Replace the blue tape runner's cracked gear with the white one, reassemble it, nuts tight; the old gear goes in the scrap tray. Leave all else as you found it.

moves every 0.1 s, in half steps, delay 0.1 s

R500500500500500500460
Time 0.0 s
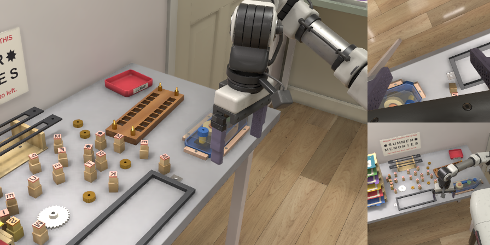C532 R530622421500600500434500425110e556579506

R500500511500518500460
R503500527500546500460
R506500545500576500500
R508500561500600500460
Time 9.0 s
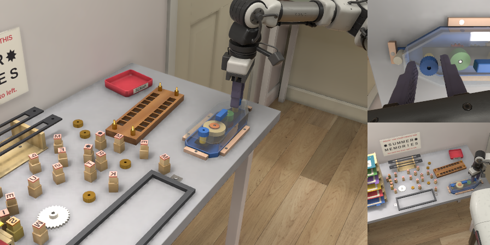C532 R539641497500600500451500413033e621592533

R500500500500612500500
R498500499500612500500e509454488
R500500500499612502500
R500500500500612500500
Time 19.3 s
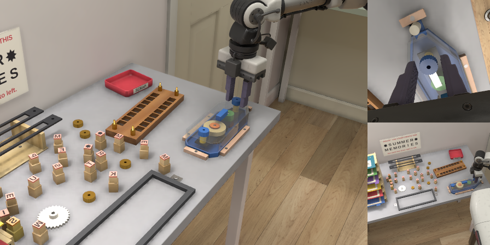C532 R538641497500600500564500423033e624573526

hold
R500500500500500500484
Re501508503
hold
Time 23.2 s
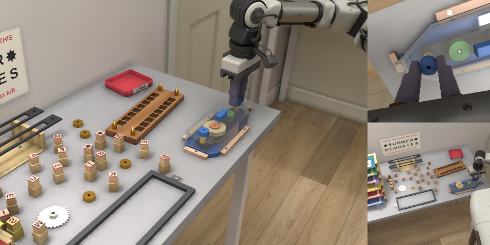C532 R539641497500600500458500409023e620596534

R500502500500388500500
R500502500500394500500
R500498500500432500500
R500494500500472500500
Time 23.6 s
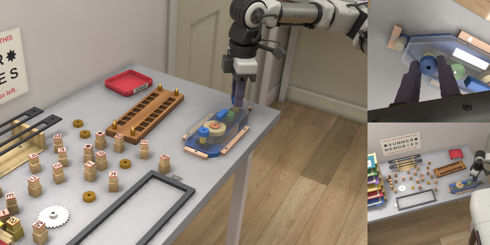C532 R539641497500600500524500403023e619598534

hold
R500494500
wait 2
R500500500
R500504500499500502510
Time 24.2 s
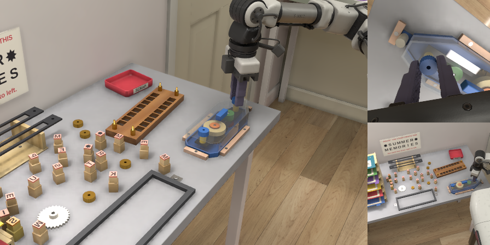C532 R538641497500600500526500403023e619598534

hold
hold
R500502500
hold
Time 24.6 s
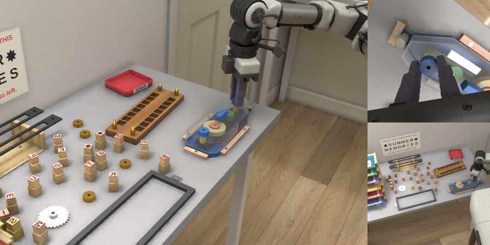C532 R538641497500600500526500403033e619599534

hold
R500500500500508500500
R500500500500546500500
R502500501500588500500
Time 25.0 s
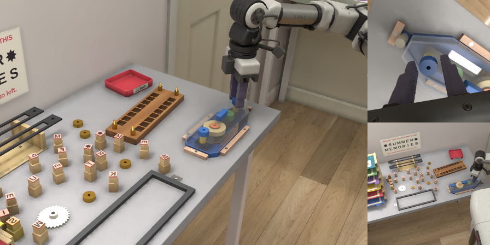C532 R538641497500600500522500402033e620598534

R502498501500612500500
R500498500500618500500
R498498499500618500500
R500500500498618499500e509454488
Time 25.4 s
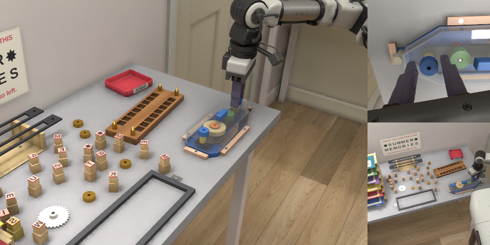C532 R539641497500600501447501415033e621590532

R500500500499618502500
R500498500499618502500
R500498500500618500500
R500498500500618500500e501486496
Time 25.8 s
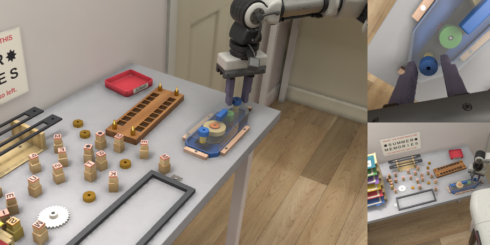C532 R539641497500600500402500481033e623581530

R500500500500618500500
R498500499499618502500e502504501
R500500500500618500500e502502501
R500500500500618500500e500500500
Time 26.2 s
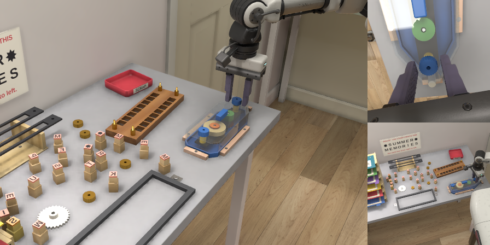C532 R539641497500600500420500560033e623581529

R500498500500618500500e500498500
R500498500499610502500
R500500500499572502500
hold
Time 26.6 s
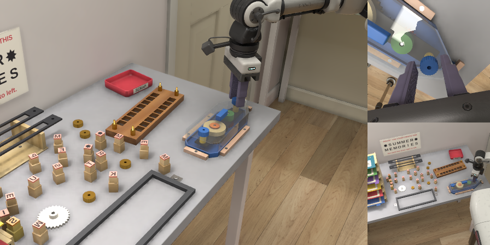C532 R539641497500600500489500599033e624578529

hold
R500500500500500500484
hold
hold
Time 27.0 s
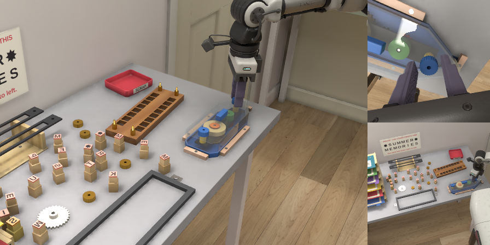C532 R539641497500600500491500600029e624578528

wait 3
R500500500500500500492
hold
hold
R500500500500454500500
R500500500501408498500
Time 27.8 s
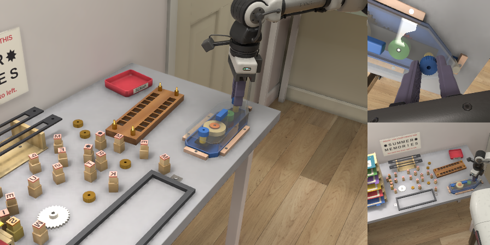C532 R539641497500600500481500598023e623579529

R500500500501384498500
R500500500500382500500
R500500500500382500500
R500500500500382500500
